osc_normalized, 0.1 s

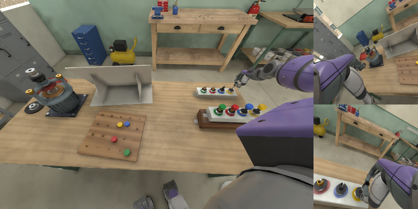R 402 -700 104, 11 12 -99, 75 -66 0, 3, tips 17 33 106, 18 58 108, 7 45 65, -10 43 57. L 339 382 429, 0 0 -100, -100 0 0, 96, tips 15 12 123, 21 -106 124, 4 -106 125, -12 -107 122. Base. Head -24 53. Camera 146 -30 566, 55 -25 -80, -41 -91 0

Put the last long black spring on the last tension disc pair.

[0.000, 0.000, 0.000, 0.000, 0.000, 0.000, 1.00, 0.000, 0.000, 0.000, 0.000, 0.000, 0.000, 0.000, 0.000, 0.000, 0.000, 0.000, 0.000, 0.000, 0.000, 0.000, 0.000, 0.000, 0.000, -1.00, 0.000, 0.000, 0.000, 0.000, 0.000, 0.000, 0.000, 0.000, 0.000, 0.000, 0.000, 0.000, 0.000, 0.000, 0.000, 0.000, 0.000]
